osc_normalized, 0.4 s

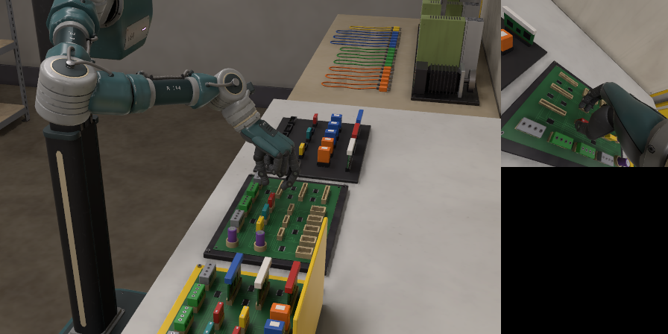R 520 -240 69, 2 -4 -100, 100 -4 2, 26, tips 15 25 124, 23 67 126, 6 66 126, -10 42 59, -22 41 53. Base. Camera 792 -1431 697, -24 87 -44, 96 26 0

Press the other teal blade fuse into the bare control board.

[0.005, 0.566, -0.004, 0.016, 0.005, 0.014, 0.37, 0.000, 0.000, 0.000, 0.000, 0.000, 0.000, 0.000, 0.000, 0.000, 0.001, -0.004, 0.020, -0.001, -0.003, 0.016, 0.000, 0.000, 0.000]
